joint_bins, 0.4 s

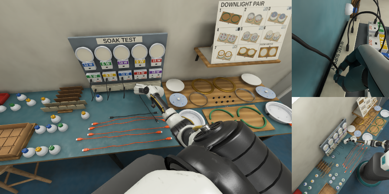R joints 17 22 74 56 -33 -105, 606 -379 50, 73 -38 -57, 49 87 5, 0, tips 16 41 123, 17 54 124, 7 44 64, -10 41 57, -22 41 52. Torso joints 438. Base. Head -36 50. Camera 50 -47 717, 52 -38 -76, -59 -81 0

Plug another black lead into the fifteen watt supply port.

134 128 120 133 127 122 0 128 128 128 128 128 128 128 129 128 128 128 128 128 128 128 128 128 128 128 128 128
